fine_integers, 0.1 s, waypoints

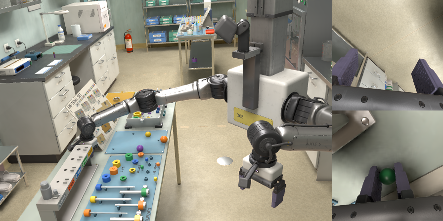R 636 -600 12, 7 -16 -98, 42 -89 18, 26. L 525 358 264, 0 0 -100, 0 -100 0, 94. Base. Camera 1147 779 864, -55 -73 -42, -77 63 -8
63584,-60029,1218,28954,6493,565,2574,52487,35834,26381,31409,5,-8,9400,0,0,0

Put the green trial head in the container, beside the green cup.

63421,-59954,4413,28996,6437,530,1629,52488,35833,26383,31410,5,-8,9400,-2,1,6
